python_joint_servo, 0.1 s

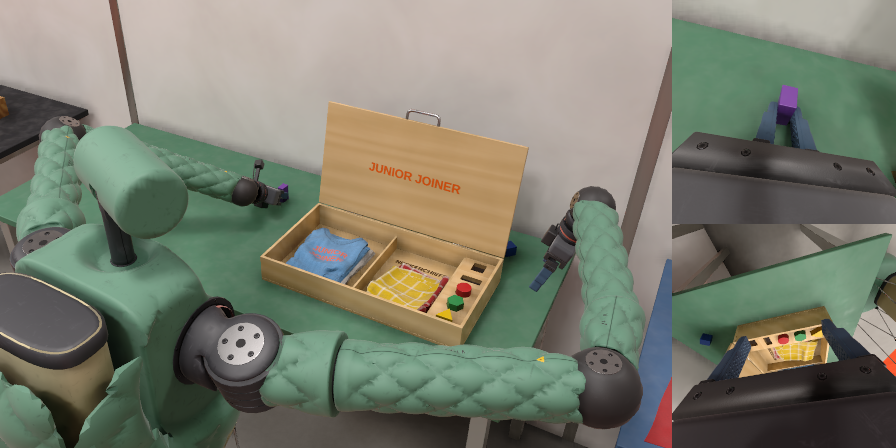R joints 109 72 -107 93 114 -84 -73, 751 -543 211, -1 34 -94, -100 -3 0, 100. L joints 96 51 -121 99 15 -41 -82, 951 335 29, 86 -1 -50, -1 -100 0, 19. Torso joints 599. Base. Camera -533 -788 1172, 70 44 -56, 52 -85 0
right.servo_j([1.902, 1.263, -1.866, 1.625, 1.996, -1.471, -1.273])
right.gripper.move(0.100)
left.servo_j([1.670, 0.888, -2.113, 1.734, 0.257, -0.721, -1.434])
left.gripper.move(0.019)
torso.move(0.599)
base.move(0.000, 0.000, 0.000)

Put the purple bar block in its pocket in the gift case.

left.servo_j([1.677, 0.891, -2.114, 1.738, 0.264, -0.721, -1.439])
left.gripper.move(0.013)
